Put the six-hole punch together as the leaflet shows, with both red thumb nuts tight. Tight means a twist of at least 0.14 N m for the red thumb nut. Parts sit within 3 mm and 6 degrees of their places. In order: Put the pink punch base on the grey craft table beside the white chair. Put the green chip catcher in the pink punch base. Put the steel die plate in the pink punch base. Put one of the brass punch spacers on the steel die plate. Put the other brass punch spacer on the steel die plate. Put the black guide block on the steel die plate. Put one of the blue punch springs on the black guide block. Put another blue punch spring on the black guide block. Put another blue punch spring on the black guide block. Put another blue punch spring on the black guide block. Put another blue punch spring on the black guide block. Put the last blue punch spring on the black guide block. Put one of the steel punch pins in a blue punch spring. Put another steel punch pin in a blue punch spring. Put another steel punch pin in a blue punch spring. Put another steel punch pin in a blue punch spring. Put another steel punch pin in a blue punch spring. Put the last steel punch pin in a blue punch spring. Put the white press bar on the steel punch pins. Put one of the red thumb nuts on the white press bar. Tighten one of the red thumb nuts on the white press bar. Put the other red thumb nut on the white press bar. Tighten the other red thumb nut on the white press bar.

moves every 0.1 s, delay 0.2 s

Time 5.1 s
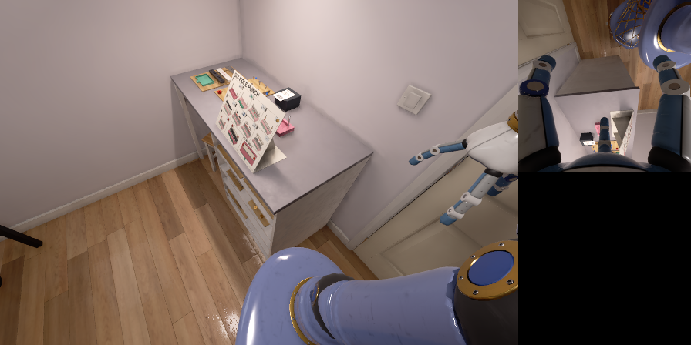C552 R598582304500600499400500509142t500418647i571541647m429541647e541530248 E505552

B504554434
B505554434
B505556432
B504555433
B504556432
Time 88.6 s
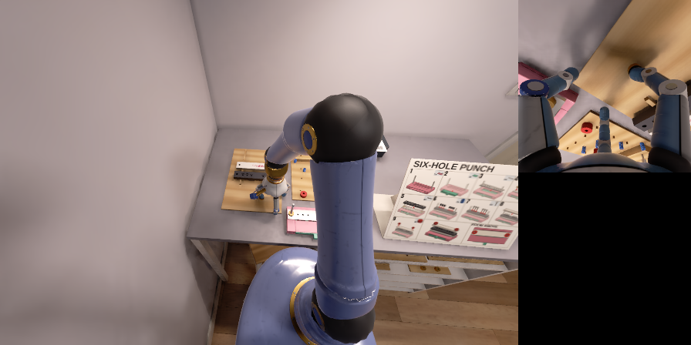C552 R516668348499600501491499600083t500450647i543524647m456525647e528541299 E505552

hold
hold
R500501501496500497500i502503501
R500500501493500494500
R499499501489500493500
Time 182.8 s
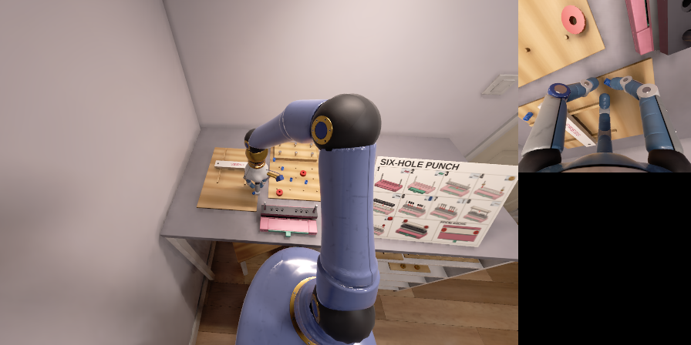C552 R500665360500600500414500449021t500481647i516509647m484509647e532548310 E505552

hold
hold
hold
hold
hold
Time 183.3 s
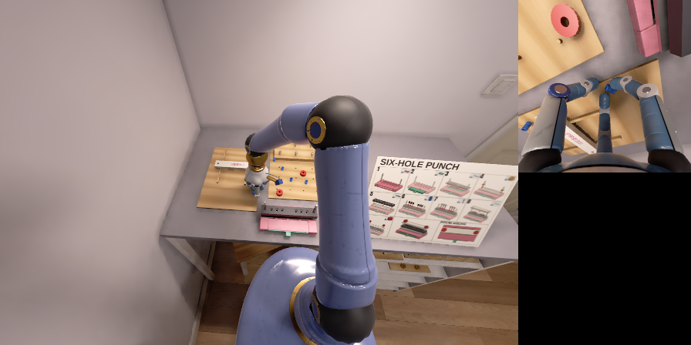C552 R500668360500600500414500450021t500481647i516509647m484509647e532549311 E505552

hold
R499499500
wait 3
R500501500
hold
R500502500
R500502500
R500502500
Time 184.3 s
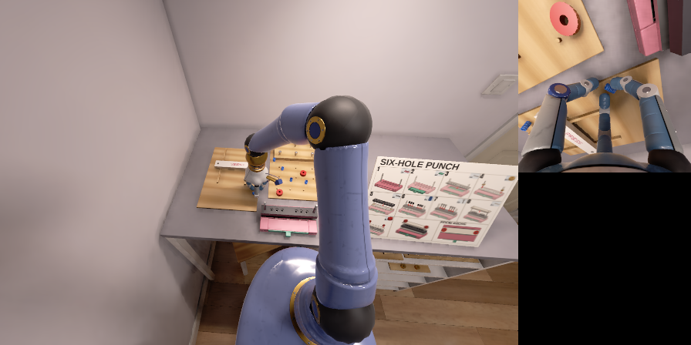C552 R499668360500600500414500450021t500481647i516509647m484509647e531549312 E505552

R500502500
R500502500
R500502500
R500502499
R500500500
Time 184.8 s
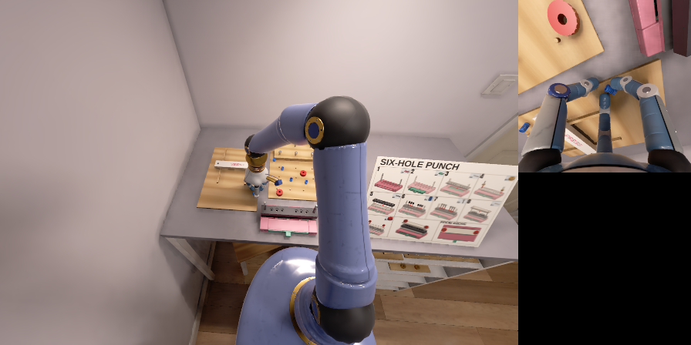C552 R499669360500600500414500450021t500481647i516509647m484509647e531550312 E505552

hold
hold
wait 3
R501500499t500501500i499500500m501500500
R501501499t500505500i496498500m504498500
Rt500505500
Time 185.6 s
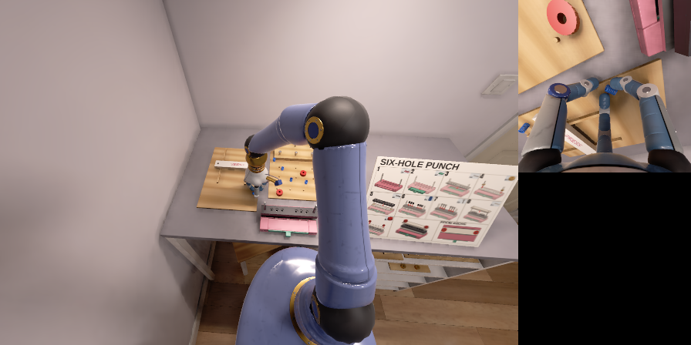C552 R499669360500600500414500450020t500482647i516509646m484509647e531550312 E505552

R500502500t500505500i496498500m504497500
Rt500502499i498499499m502499499
Rt500504498i494497497m506497497
Rt500504497i493497496m507496496
Rt500504498i494497497
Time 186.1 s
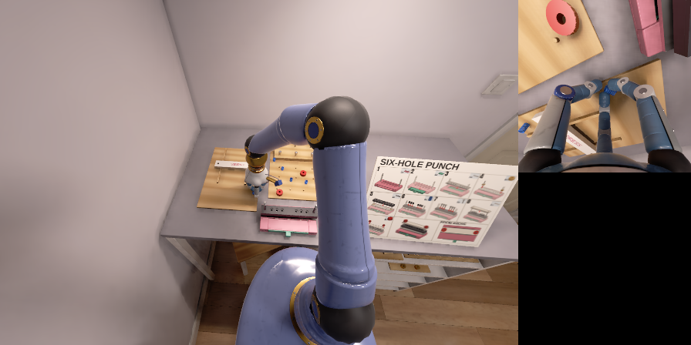C552 R499670360500600500414500450010t500488646i512506646m488507646e531550312 E505552

Rt500502499
Rm506498498
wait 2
R501498500
R501495500
R500490500
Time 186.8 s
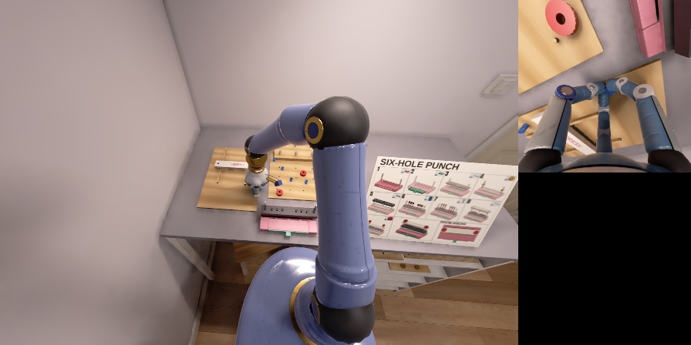C552 R500669360500600500414500450005t500492644i511504645m489504645e531550312 E505552

R499486500i495499498
R500500500t500501500i494498498m505499498
hold
hold
Rm506499497
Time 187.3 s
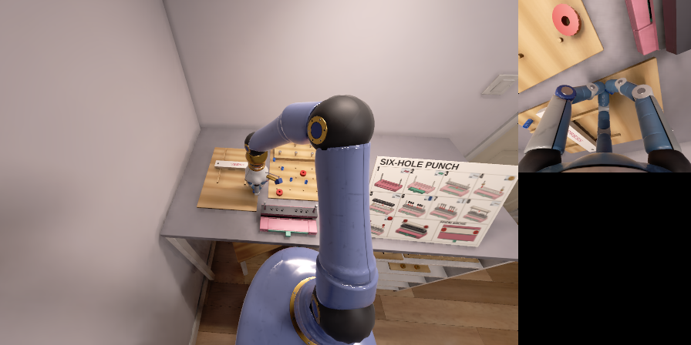C552 R500668360500600500414500450003t500492644i510504645m490504645e532549311 E505552

hold
R500500500
R500501500
R499502500
R499497500
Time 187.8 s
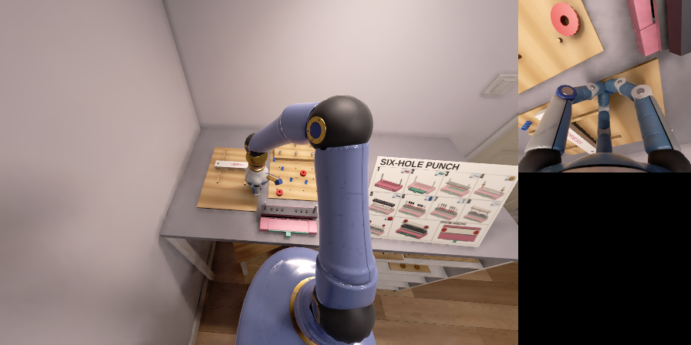C552 R500668360500600500414500450003t500492644i510503645m490504645e532549311 E505552

R500489500
R500485500
R500487500
R500492500
R501496500
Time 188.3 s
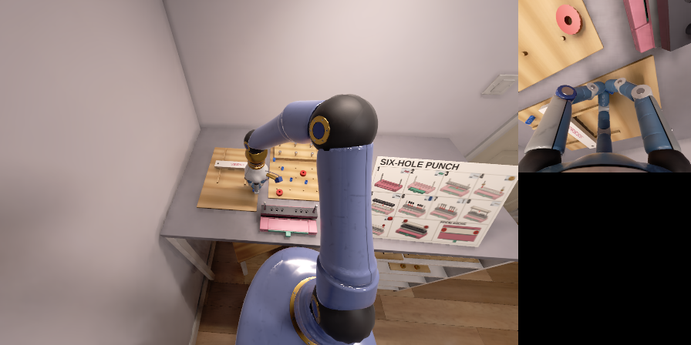C552 R499663360500600500414500450003t500492644i510503645m490504645e532547309 E505552

hold
hold
Rt500497499
Rt500497500i495499498m505499498
Rt500497500
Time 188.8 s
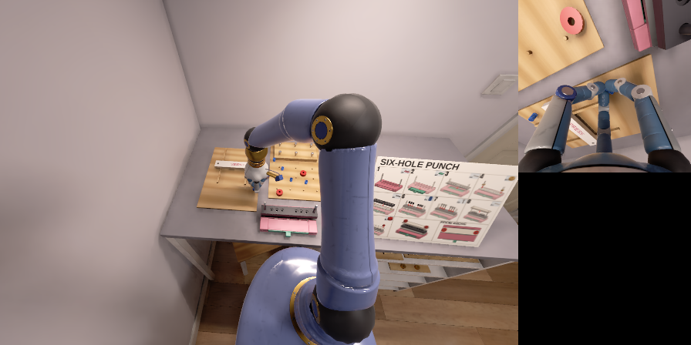C552 R499662360500600500414500450003t500491644i510503645m490504645e533547309 E505552

Rt500497500
hold
Rt500497500
Rt500496501
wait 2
R495499504506496497500
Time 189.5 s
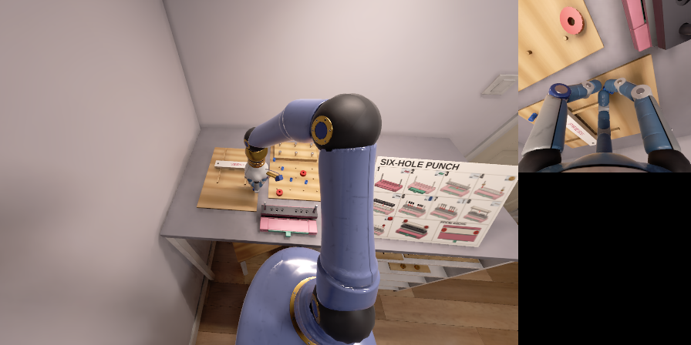C552 R499662360500600500414500450008t500485644i510503645m490504645e533547309 E505552

R490499509513492492500
R486498512518489488500
R484498514521488486500
R484497515523487486500
R483497515523486486500
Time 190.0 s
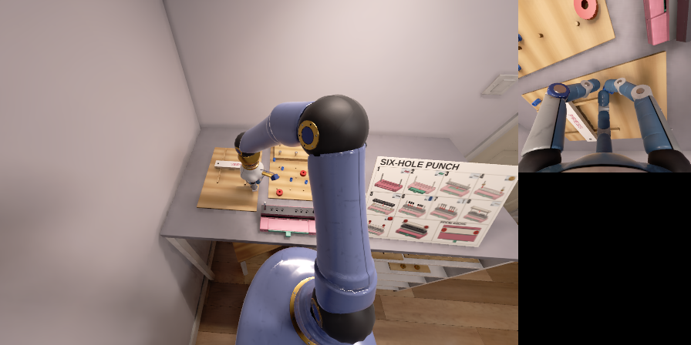C552 R496662365512597520422521441008t500484644i510503645m490504645e521546304 E505552

R483497515524486486500
R483498515524486485500
R483498515524486485500
R484498516524486486500
R484498516524486486500e463524493
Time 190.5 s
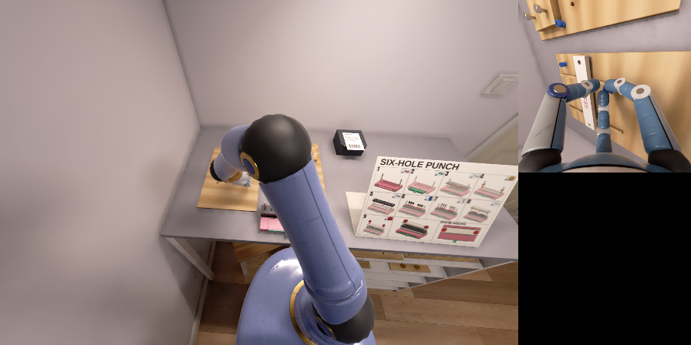C552 R487660375524576560448563442008t500484644i509503645m490504645e499550295 E505552

R484499516524486485500e465528498
R485499517524486486500
R485499516524485486500
R486499515522486487500
R487500513519488489500
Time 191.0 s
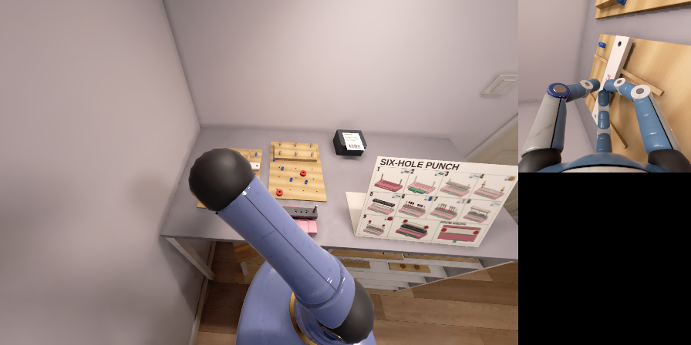C552 R479659385520538590481592466008t500484644i509503645m490504645e482565294 E505552

R491503509514492493500
R496506504508495496500
R499505501
hold
hold
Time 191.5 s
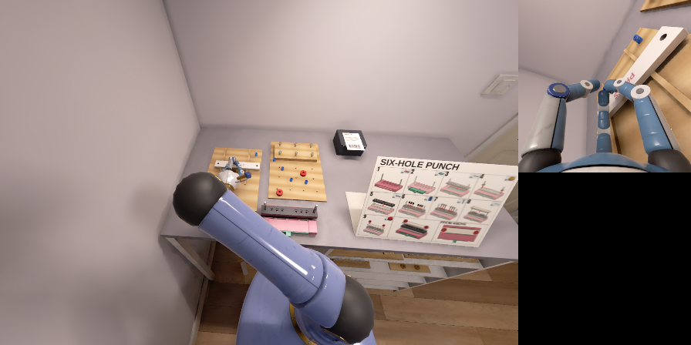C552 R474660390509512599499599488008t500484644i509503645m490504645e474577295 E505552

hold
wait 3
R501500501
hold
hold
hold
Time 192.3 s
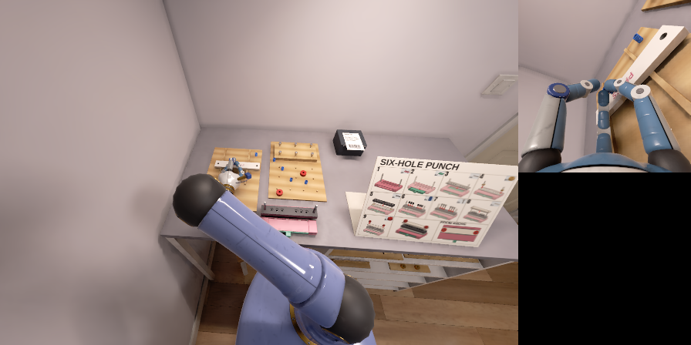C552 R474660390508512599499599488008t500484644i509503645m490504645e474578295 E505552

R500501500
R500503500
R500505500
R501505501
R501504501
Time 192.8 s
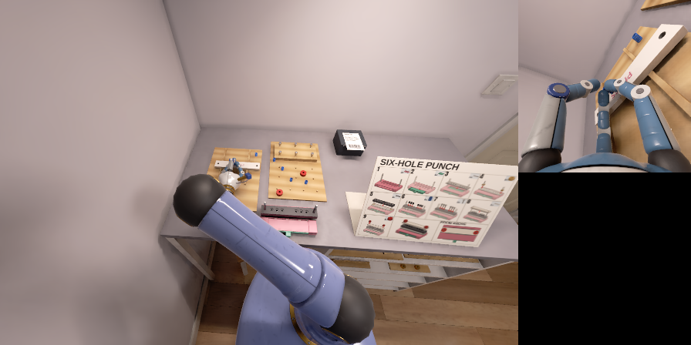C552 R474661390508512599499599488008t500484644i509503645m490504645e474579296 E505552

R500503500
R500503500
R500502500
R500502500
R500502500
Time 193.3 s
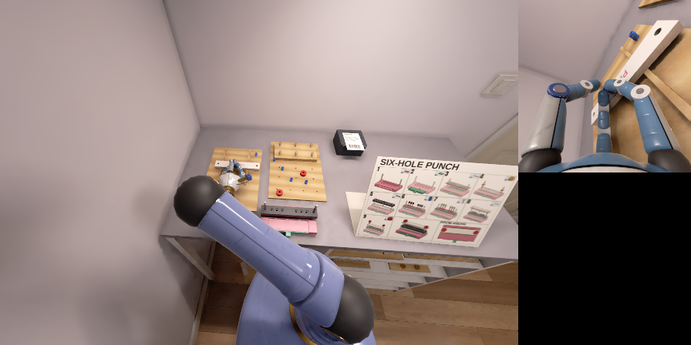C552 R475663390508512599499599488008t500484644i509503645m490504645e473580296 E505552

R500502500
R500500500
R500498500
hold
hold
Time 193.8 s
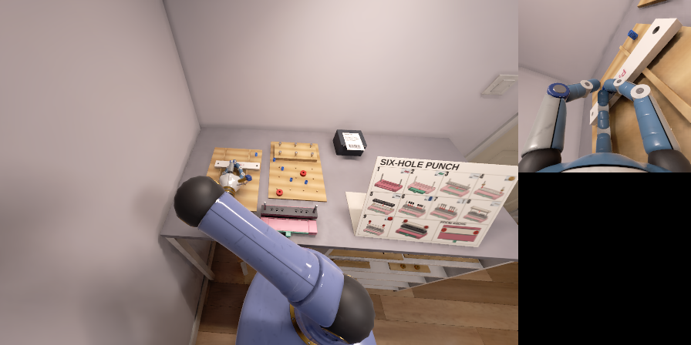C552 R474663390508512599499599488008t500484644i510502645m491503645e473581296 E505552

R500500500
hold
Rt500498502i501504501m498503501
R500499499t500501502
R500500498m499503501
Rt500500499m500501500
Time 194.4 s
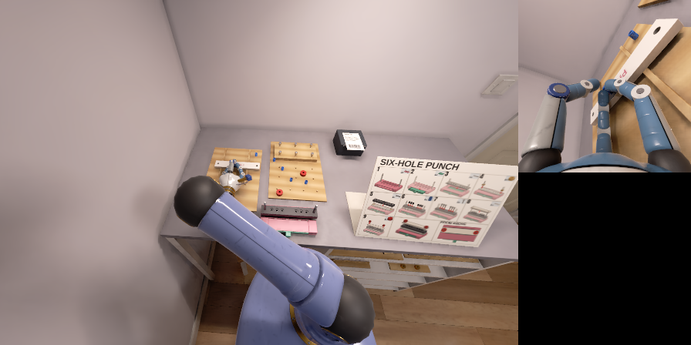C552 R474663390508512599499599488011t500483646i510505646m489505646e473581296 E505552

R500500499t500502500i502501501m498502501
R500499498
R500499497
R500499497
R500498496
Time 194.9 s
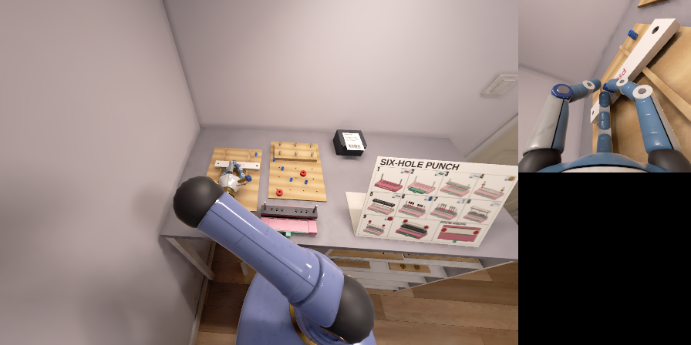C552 R474663389508512599499599488012t500486646i512507647m488507647e473580296 E505552

R500495495
R500492493
R500490493
R500489494
R500492497
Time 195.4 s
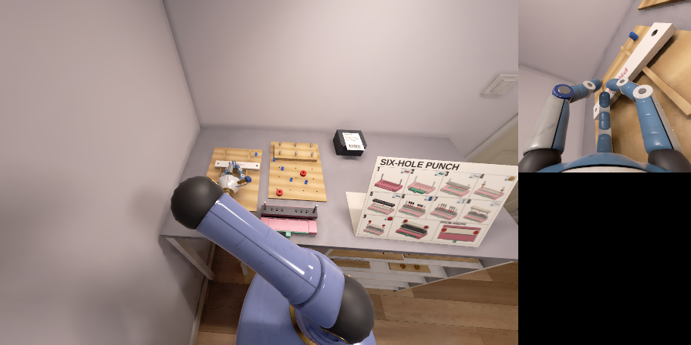C552 R474660386508512599499599488012t500486646i512507647m487507647e473577294 E505552

hold
hold
hold
R500499501496506506500
R500498503490513512500
R500498504486517516500
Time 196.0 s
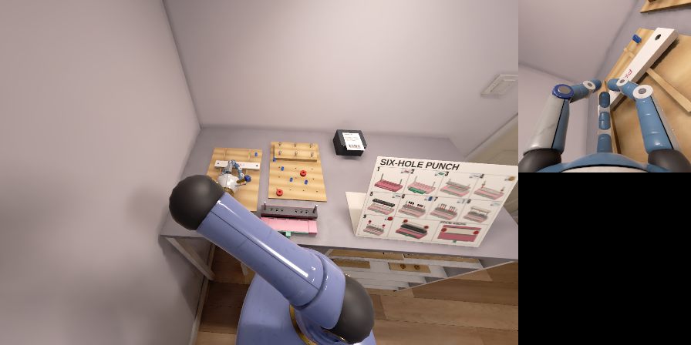C552 R474658385509513599498599487012t500486646i512507647m487507647e475574293 E505552

R499497504483520519500
R499496504482522521500
R499496505481522521500
R499497506481521521500
R500497507482521521500
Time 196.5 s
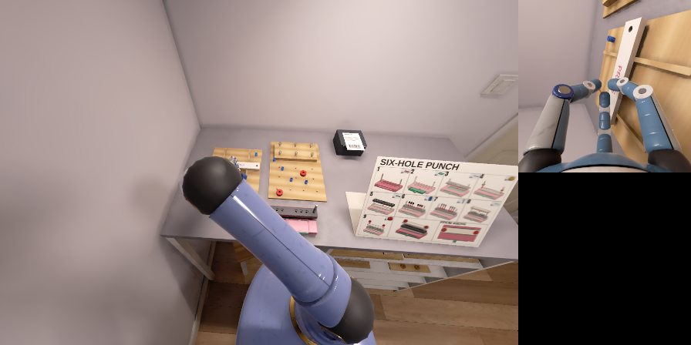C552 R475658387533545583458586470012t500486646i512507647m487507647e486563298 E505552

R500496507482522522500
R501496506481522522500
R502497506481522522500
R503497507481522521500
R503498507481522521500
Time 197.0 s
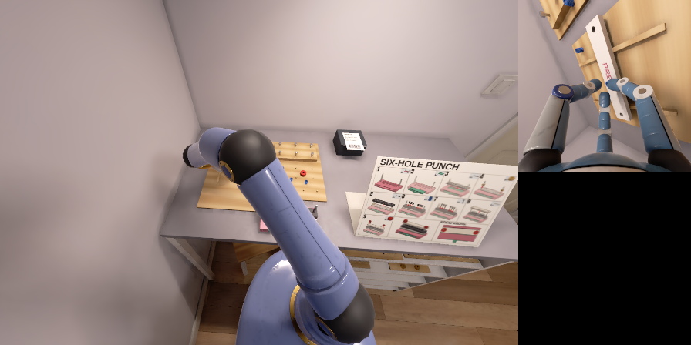C552 R475657390532584544415546474012t500486646i512507647m487507647e500561310 E505552

R504498506481521521500
R504499506483519520500
R504499505486517517500
R503500503489513513500
R503500502492509509500
